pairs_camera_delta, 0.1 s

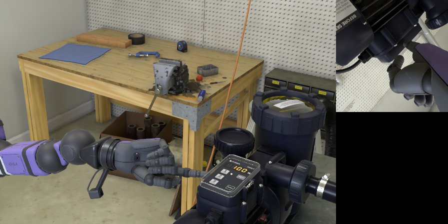R 5 129 861, 45 25 -86, 89 -10 44, 0, tips 31 79 84, 26 140 92, 6 29 74, -8 26 68, -18 29 65. Camera 734, 1 -90 -43

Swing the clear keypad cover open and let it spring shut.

position x=+3 y=-8 z=-5 rotation rx=+0.1 ry=-0.1 rz=+0.0 thumb thumb_x=+0 thumb_y=+0 thumb_z=+0 index index_x=+0 index_y=+0 index_z=+0 middle middle_x=+0 middle_y=+0 middle_z=+0 ring ring_x=-1 ring_y=+0 ring_z=+0 little little_x=+1 little_y=+0 little_z=+0
